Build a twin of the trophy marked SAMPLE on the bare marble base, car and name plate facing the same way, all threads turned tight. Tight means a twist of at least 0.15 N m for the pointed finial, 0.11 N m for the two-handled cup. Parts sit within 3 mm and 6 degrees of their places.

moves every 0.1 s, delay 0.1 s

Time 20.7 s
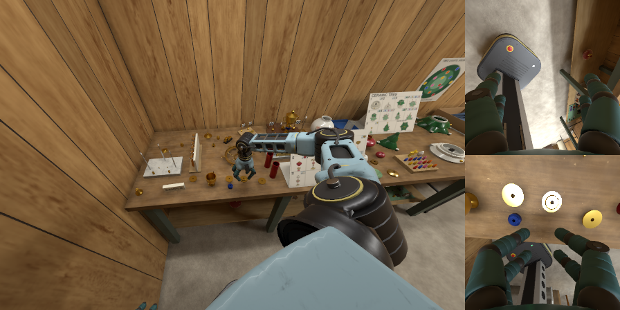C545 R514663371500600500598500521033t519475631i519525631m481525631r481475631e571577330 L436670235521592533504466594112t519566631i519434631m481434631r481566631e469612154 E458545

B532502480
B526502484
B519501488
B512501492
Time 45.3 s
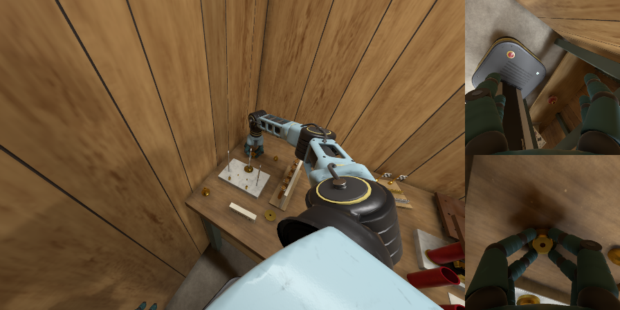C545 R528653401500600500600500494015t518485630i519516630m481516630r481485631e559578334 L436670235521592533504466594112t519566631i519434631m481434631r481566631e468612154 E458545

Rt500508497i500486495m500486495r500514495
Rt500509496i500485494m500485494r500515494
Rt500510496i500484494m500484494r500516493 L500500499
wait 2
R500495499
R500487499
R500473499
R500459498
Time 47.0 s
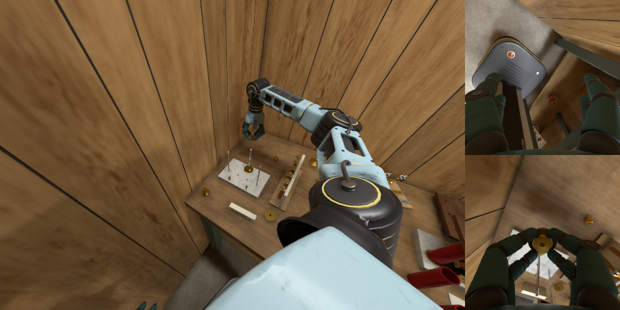C545 R522616395500600501600500494013t520486630i519515631m481515631r481485631e568567333 L436670235521592533504466594112t519566631i519434631m481434631r481566631e468612154 E458545

R460477452
R460478451
R459479451498499501500
R460479451
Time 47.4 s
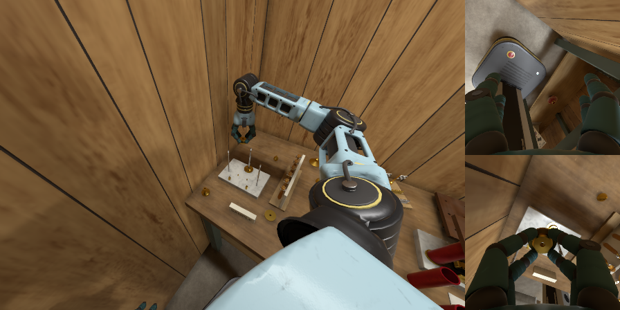C545 R510609379501600501600500494013t520486630i519515631m481515631r481485631e570566333 L436670235521592533504466594112t519566631i519434631m481434631r481566631e468612154 E458545

R462480454
R466483459499500500500
R475491469
R484499480
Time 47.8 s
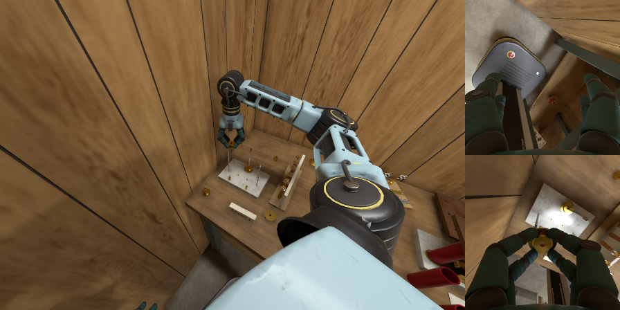C545 R497602365500600501600500495013t520486630i519515631m481515631r481485631e566566335 L436670235521592533504466594112t519566631i519434631m481434631r481566631e468612154 E458545

R493503489 L500500499
hold
hold
hold
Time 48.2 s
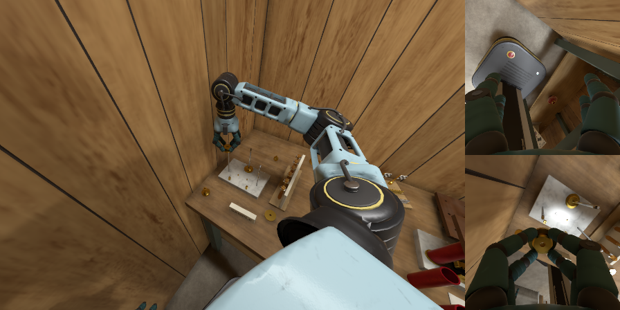C545 R495603361500600500600500495013t520486630i519515631m481515631r481485631e564567335 L436670235521592533504466594112t519566631i519434631m481434631r481566631e468612154 E458545

hold
R500502503
R501505508
R501511515
R502515519
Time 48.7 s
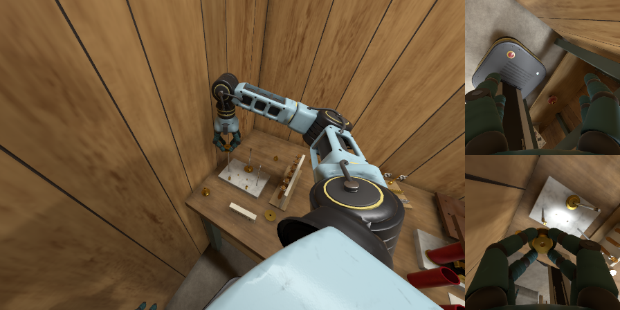C545 R495604363500600500600500495013t520486630i519515631m481515631r481485631e564567335 L436670235521592533504466594112t519566631i519434631m481434631r481566631e468612154 E458545

R502516515
R501514509
R501509503
hold
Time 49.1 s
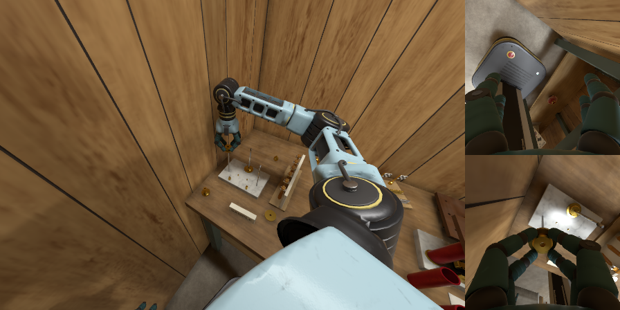C545 R495610368500600500600500495013t520486630i519515631m481515631r481485631e563568335 L436670235521592533504466594112t519566631i519434631m481434631r481566631e468612154 E458545

R500501499
hold
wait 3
R500501499
R500503499
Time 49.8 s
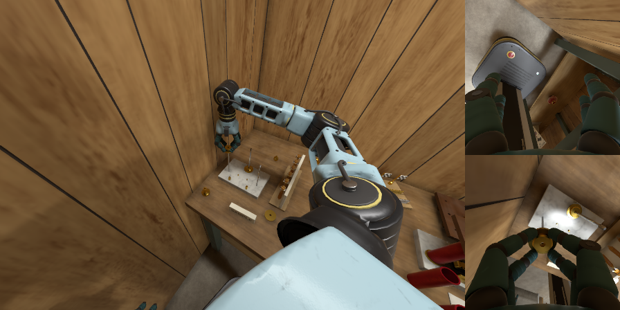C545 R495610368500600500600500495013t520486630i519515631m481515631r481485631e563569335 L436670235521592533504466594112t519566631i519434631m481434631r481566631e468612154 E458545

R500505499
R500506498
R501507498
R501507498
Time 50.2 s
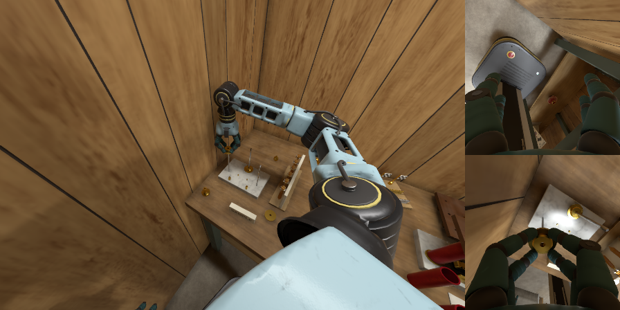C545 R495612368500600500600500495013t520486630i519515631m481515631r481485631e563569335 L436670235521592533504466594112t519566631i519434631m481434631r481566631e468612154 E458545

R500507499
R500506499
hold
hold
